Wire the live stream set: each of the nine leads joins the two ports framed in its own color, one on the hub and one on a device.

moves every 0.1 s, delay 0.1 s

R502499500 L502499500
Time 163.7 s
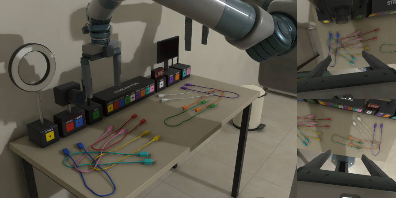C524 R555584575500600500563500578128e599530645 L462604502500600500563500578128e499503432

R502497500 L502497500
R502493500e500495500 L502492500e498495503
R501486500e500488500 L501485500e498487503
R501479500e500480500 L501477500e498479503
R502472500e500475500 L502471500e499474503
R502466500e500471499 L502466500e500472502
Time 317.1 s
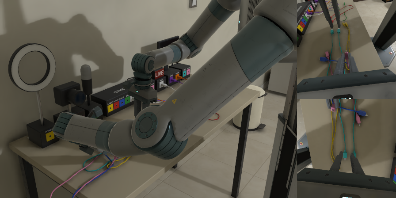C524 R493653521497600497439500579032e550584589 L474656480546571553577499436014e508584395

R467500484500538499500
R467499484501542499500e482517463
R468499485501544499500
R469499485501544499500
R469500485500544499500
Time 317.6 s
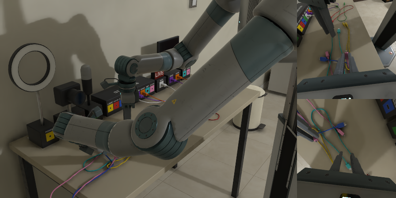C524 R479653515498600499492501600032e543592575 L474656480546571553577499436014e508584394

R469499485500544500500
R468499485500544500500
R468499485500544500500
R467500485500542499500
R469500485500537499500
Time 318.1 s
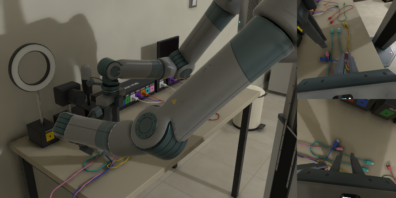C524 R465654509499600500554500584032e537597558 L474656480546571553577499436014e508584394

R471500486500531500500
R475499488500524501500
R480499490500517501500
R487499494500510501500
hold
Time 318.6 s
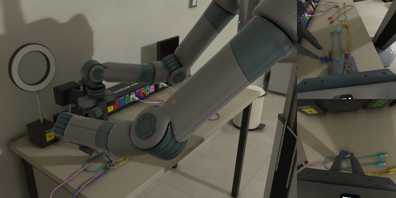C524 R454654504500600500582500557032e530598543 L474656480546571553577499436014e509584394

hold
hold
hold
R500506499499500499500
R499514498
R498521497498500498500
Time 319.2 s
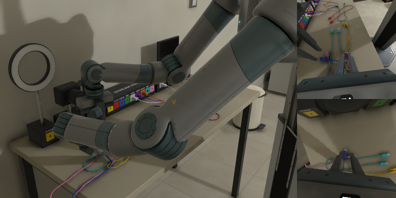C524 R453654503500600499583500555032e529597542 L474656480546571553577499436014e509584394

R498523497
R499520499
R500516499e498499499
R501511500
R502510500500499500467
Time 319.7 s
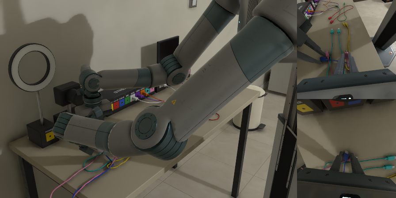C524 R452663503502600498583500555033e528597540 L474656480546571553577499436014e509584394

hold
R501510499
R504510501500500500500
hold
R504509501
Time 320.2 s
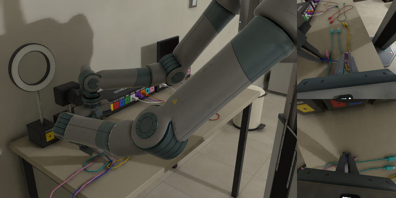C524 R451663502502600497583500556011e527597540 L474656480546571553577499436014e508584395

hold
hold
R504499503
R504490507500501500500
R509486515500504500500
R513484522500507500500
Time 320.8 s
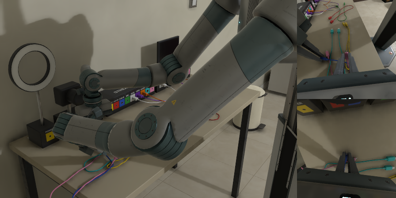C524 R452663503501600497583500556011e528597541 L474656480546571553577499436014e508584395

R520491529500512500500
R523497534501515500500
R527502535501519500500 L502499499500500500497
R529503534501521500500
R534503529501523500500 L501500499500500500497
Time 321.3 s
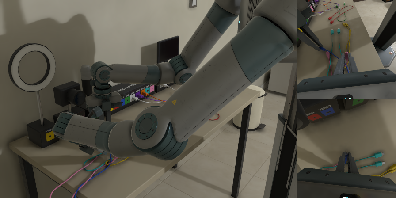C524 R460659516500600497593501538011e537601549 L474656480546571553576499436014e509584394

R537502525501524500500
R541501519501526500500
R544501515501527500500e542513503
R545500510501527499500
R546500507501528499500
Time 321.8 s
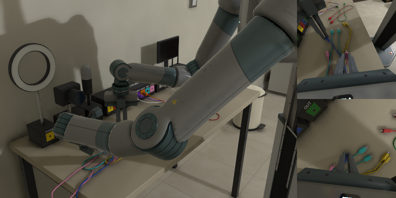C524 R475660524499600497600501506011e555607553 L474656480546571553576499436014e509584394

R546499503501528499500
R546500500501528499500
R546499497501527499500
R546500495501526499500e542509481
R546499492501525499500e542507479
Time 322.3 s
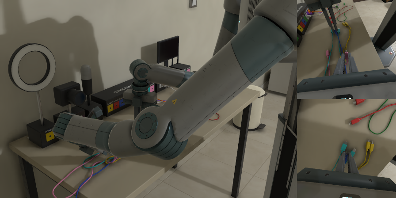C524 R495660525499600498593500462011e574612548 L474656480546571553576499436014e509584395

R545500490501524499500e541506477
R544499487501522499500e541504475
R544500486501521499500e541502474
R544500486501518499500e542500476
R545501487501516499500e543498479
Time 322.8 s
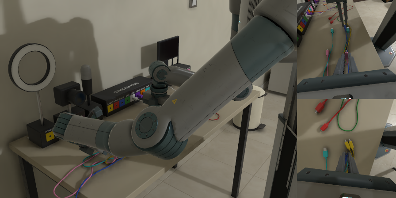C524 R514661521500600499575500434011e593614538 L474656480546571553576499436014e508584395

R545501489500511500500
R544501491
R540502494
R535502496
R528502498e524493503
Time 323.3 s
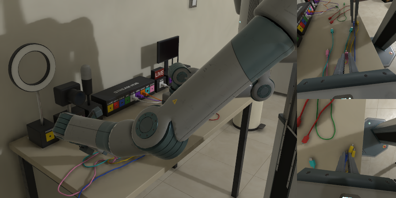C524 R531661516499600499566500425011e612612532 L474656480546571553576499436014e508584395

R521501499
R512500500
R506500500
hold
hold
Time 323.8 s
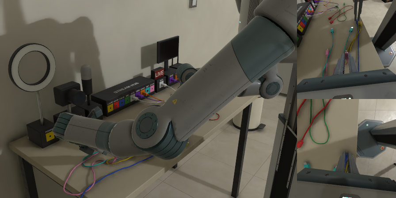C524 R538662516500600500566500425011e620610533 L474656480546571553576499436014e508584395

hold
R501499500
L501499500
hold
hold
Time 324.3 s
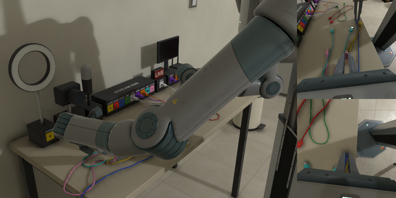C524 R538662516500600500566500425011e620610533 L474656480546571553576499436014e508584395

hold
hold
hold
hold
hold
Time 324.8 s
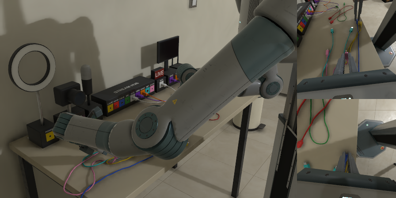C524 R538662516500600500566500425011e620610533 L474656480546571553576499436014e508584395

hold
hold
hold
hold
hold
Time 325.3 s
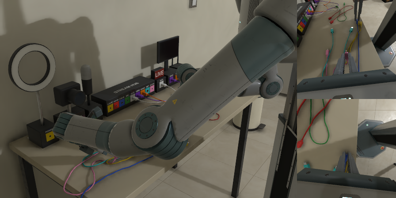C524 R538662516500600500566500425011e620610533 L474656480546571553576499436014e508584395

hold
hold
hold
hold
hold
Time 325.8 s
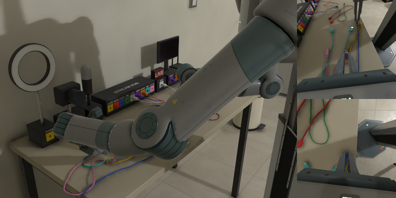C524 R538662516500600500566500425011e620610533 L474656480546571553576499436014e508584395

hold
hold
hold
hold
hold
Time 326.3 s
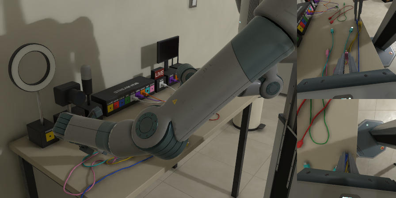C524 R538662516500600500566500425011e620610533 L474656480546571553576499436014e508584395

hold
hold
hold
L501500500497502502500
L502501500494504505500e493493502
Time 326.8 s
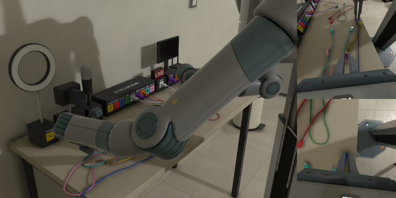C524 R538662516500600500566500425011e620610533 L474656480546571553576499436014e508584395

L502502501490507509500
L502504500487509512500
L503504501485511515500
L503505501483512518500
L503505502483513520500
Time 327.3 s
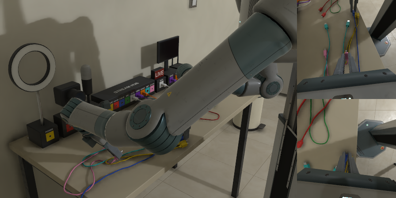C524 R538662516500600500566500425011e620610533 L474658480539585536569499427014e505581396

L503505502483513521500
L502504502485512519500
L503504502488511517500
L501502501491508513500
L502502500494506510500
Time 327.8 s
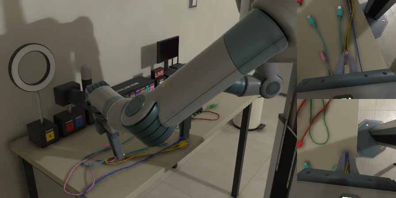C524 R538662516500600499566500425011e620610533 L475660481517598511555500416014e503578400

L501501500496503506500
L502500500498502503500
L501499500
hold
hold
